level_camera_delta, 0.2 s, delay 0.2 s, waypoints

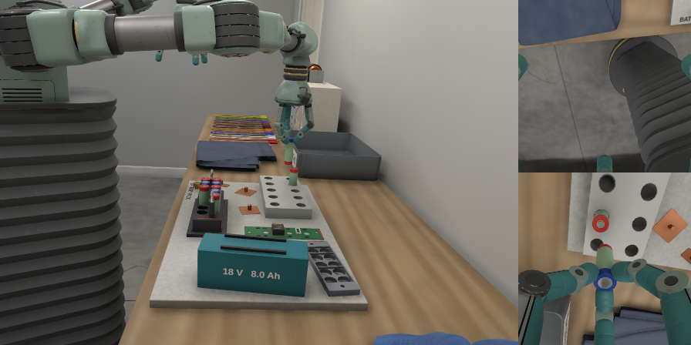R 95 223 1008, 0 100 0, -96 0 28, 15, tips 0 -15 145, 14 8 145, -14 8 145. L -212 48 1220, 0 100 0, 47 0 -88, 142, tips 0 82 147, 71 -41 147, -71 -41 147. Base. Camera 379, 2 30 95, 100 -6 0

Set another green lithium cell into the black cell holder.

R439473423500528501486t500518490i476486484m523488485 L500500499500500500500 B500500500
